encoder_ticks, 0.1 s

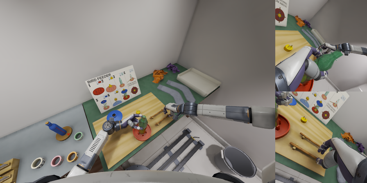R joints 73 60 -115 106 -144 24 -133, 492 -242 79, 0 0 -100, 84 54 0, 20, tips 15 29 124, 24 64 125, 6 64 125, -10 40 66, -22 39 59. L joints -4 13 -21 93 101 -53 -4, 388 -38 143, -38 -93 -4, -93 37 3, 52, tips 15 -13 124, 24 -80 126, 6 -80 125, -10 -43 56, -22 -41 51. Torso joints 800. Base. Head -1 47. Camera 130 -1 731, 68 -1 -73, -1 -100 0
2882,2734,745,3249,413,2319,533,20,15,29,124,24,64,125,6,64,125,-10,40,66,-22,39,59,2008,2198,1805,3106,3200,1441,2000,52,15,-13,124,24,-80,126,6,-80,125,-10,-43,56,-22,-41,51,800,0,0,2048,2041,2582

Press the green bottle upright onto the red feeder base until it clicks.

2883,2734,745,3249,413,2319,532,19,15,29,124,24,64,125,7,64,125,-10,40,67,-21,39,60,2008,2196,1805,3100,3201,1439,1994,37,18,-58,109,22,-57,121,5,-57,117,-10,-43,56,-21,-41,52,800,0,0,2048,2042,2582
